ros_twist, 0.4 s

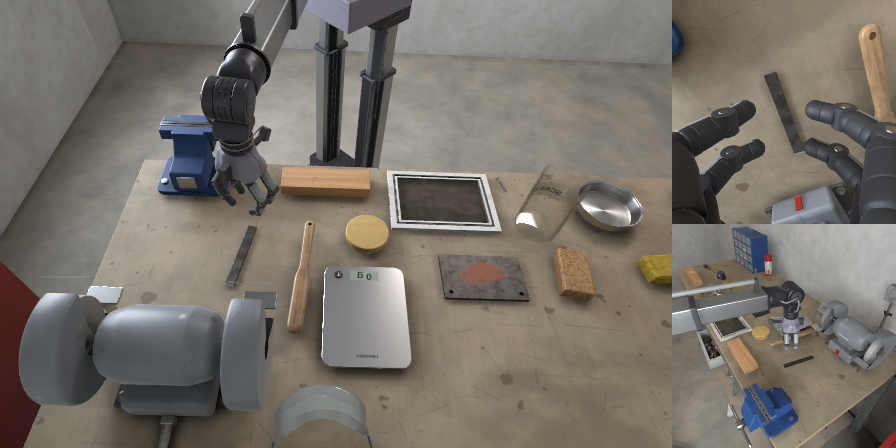R 721 498 129, 0 0 -100, -31 95 0, 39, tips 18 -30 143, 18 25 140, -18 25 140, -18 -25 140. Camera 1013 1024 796, -45 -42 -78, -72 70 4

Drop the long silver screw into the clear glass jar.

twist: {linear: {x: -0.221, y: 0.107, z: 0.000}, angular: {x: -0.01, y: 0.00, z: 0.19}}
gripper: {position: 0.066}
thumb: {thumb_x: 0.000, thumb_y: -0.001, thumb_z: -0.002}
index: {index_x: 0.000, index_y: 0.000, index_z: 0.000}
middle: {middle_x: 0.000, middle_y: 0.000, middle_z: 0.000}
ring: {ring_x: 0.000, ring_y: 0.000, ring_z: 0.000}
